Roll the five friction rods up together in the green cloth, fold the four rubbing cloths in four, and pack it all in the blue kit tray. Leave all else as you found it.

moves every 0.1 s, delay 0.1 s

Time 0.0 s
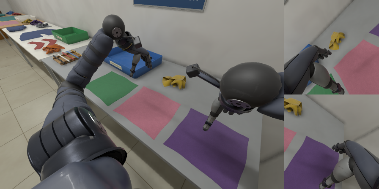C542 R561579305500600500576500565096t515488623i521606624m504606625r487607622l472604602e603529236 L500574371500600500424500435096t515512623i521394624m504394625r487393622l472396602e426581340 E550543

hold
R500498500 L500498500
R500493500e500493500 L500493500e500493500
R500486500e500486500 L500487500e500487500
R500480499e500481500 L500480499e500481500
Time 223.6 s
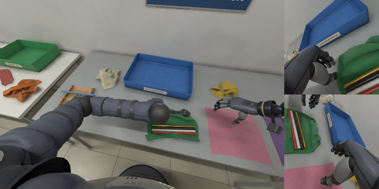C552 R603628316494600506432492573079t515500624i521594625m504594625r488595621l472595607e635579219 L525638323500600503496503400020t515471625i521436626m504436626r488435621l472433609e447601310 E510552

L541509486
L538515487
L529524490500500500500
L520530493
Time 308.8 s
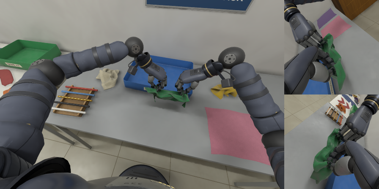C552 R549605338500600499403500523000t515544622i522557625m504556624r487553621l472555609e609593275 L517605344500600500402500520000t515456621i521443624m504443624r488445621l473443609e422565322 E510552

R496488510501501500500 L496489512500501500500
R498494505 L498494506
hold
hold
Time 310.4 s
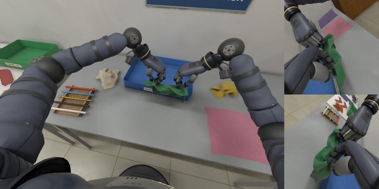C552 R548602340500600500403500524000t515544622i522557625m504556624r487553621l472555609e607591278 L515602347500600500402500521000t515456621i521443624m504443624r488445621l473443609e422564322 E510552

R500489495500502502500 L499489495500499497500
R499477489501503506500 L497478490499499494500
R498467483503503508500 L495467484499498491500
R497461479504504510500 L494461480498497489500e479493493
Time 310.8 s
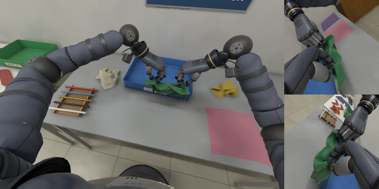C552 R547594336492600502404492527000t515544622i522557625m504556624r487553621l472555609e610591276 L515594343508600499402508519000t515456621i521443624m504443624r488445621l473443609e417563320 E510552

R497458479504505511500 L494458479498497489500e478492492
R497458479503505511500 L494459480498497489500e478492491
R498459480503504511500 L494459481498497488500
R498461481503504511500 L495461482498498489500t502492497
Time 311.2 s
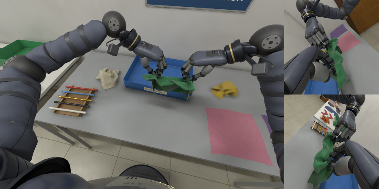C552 R546575328477597509409475533000t515544622i522557625m504556624r487553621l472555609e614589273 L513576335525597497404525514000t515456621i521443624m504443624r488445621l473443609e408560317 E510552

R498470485502504508500 L496470485498499492500
R499480490501502505500 L498480490498499494500
R499490496501501503500 L499491496m500501500l500501500
hold
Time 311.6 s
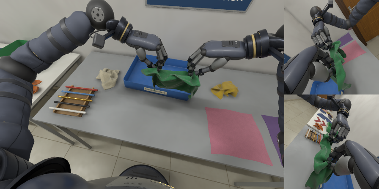C552 R545566323469594513413466536000t515544622i522557625m504556624r487553621l472555609e616588272 L512566330534594496407534512000t515456621i521442625m504442624r488445621l473443609e404559315 E510552

Lt502492497
L500500500
R500500499 Li500508498
hold
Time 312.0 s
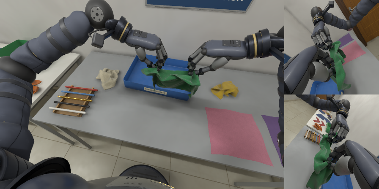C552 R545566323468594513413466536000t515544622i522557625m504556624r487553621l472555609e616588271 L512566330534594496407534512000t515455621i521442625m504443624r488445621l473444609e404559315 E510552

Lt502496498i500505498m500499499r500498501l499498501
Lt501508502i500495500m500492501r499490501l499491501
Lt500521503i500486500m500485501r500485500l500484500
Lt500524503i500484501m500486501r500489499l500484500
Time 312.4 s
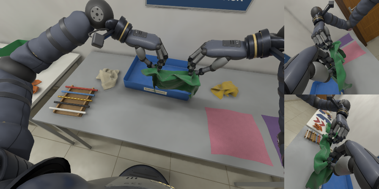C552 R545566323469594513413466536000t515544622i522557625m504556624r487553621l472555609e616588271 L512566330534594496407534512013t515464623i521437625m504434625r487436622l472435610e404559315 E510552

Lr500490500l500489499
Li500495500r500493500
hold
Lm500499500l501499500
